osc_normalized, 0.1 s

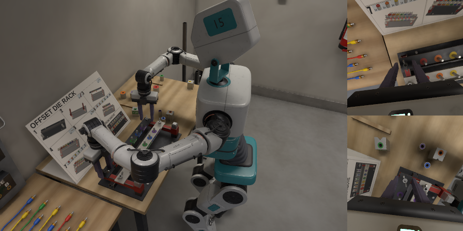R 433 -64 81, 0 0 -100, -100 -5 0, 48. L 501 322 81, 0 0 -100, -25 -97 0, 48. Base. Camera 28 982 1004, 18 -75 -63, -97 -23 -1

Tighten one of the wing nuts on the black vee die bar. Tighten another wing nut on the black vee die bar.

[0.000, 0.000, 0.000, 0.000, 0.000, 0.137, 0.26, 0.002, 0.000, 0.001, 0.000, 0.000, 0.314, 0.24, 0.000, 0.000, 0.000]
